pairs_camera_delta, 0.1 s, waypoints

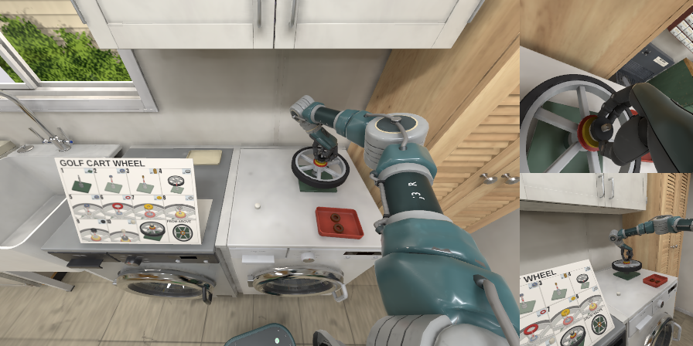R 259 -67 719, 3 72 70, 92 24 -29, 25, tips 6 26 123, 25 66 125, 7 66 125, -10 40 58, -21 40 53. Base. Camera 1452, 0 -71 -71

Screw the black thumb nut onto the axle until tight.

position x=-1 y=-1 z=+1 rotation rx=+0.1 ry=+0.0 rz=+0.3 grip=+8 thumb thumb_x=+1 thumb_y=-5 thumb_z=+1 index index_x=+0 index_y=+5 index_z=+0 middle middle_x=+0 middle_y=+6 middle_z=+0 ring ring_x=+0 ring_y=+0 ring_z=+2 little little_x=+0 little_y=+0 little_z=+1 | base forward=+0 left=+0 turn_left=+0.0
